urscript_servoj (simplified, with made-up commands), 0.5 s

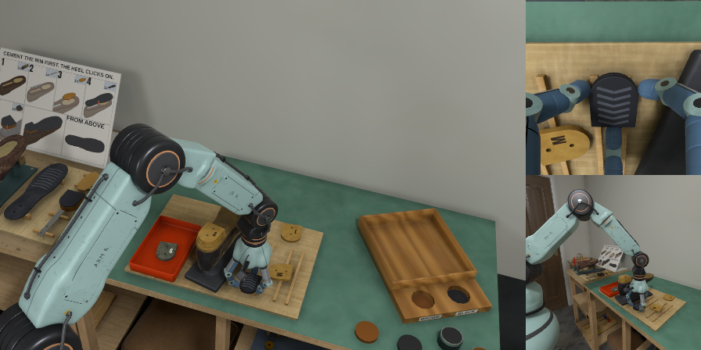R joints 50 34 100 11 41 -99, 303 -398 33, 0 0 -100, 76 65 0, 54, tips 0 -33 147, 30 18 147, -31 18 147. Torso joints 239. Base. Camera -627 -305 1141, 77 -8 -63, -5 -100 7
servoj([0.8791, 0.5938, 1.7434, 0.1903, 0.7112, -1.7228])
rq_move(159)
set_thumb([0.000, -0.033, 0.147])
set_index([0.030, 0.018, 0.147])
set_middle([-0.031, 0.018, 0.147])
set_torso([0.239])
set_base([0.000, 0.000, 0.0000])

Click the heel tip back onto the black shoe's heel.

servoj([0.8788, 0.5943, 1.7432, 0.1909, 0.7100, -1.7231])
rq_move(196)
set_thumb([0.000, -0.015, 0.141])
set_index([0.009, 0.006, 0.139])
set_middle([-0.010, 0.005, 0.139])
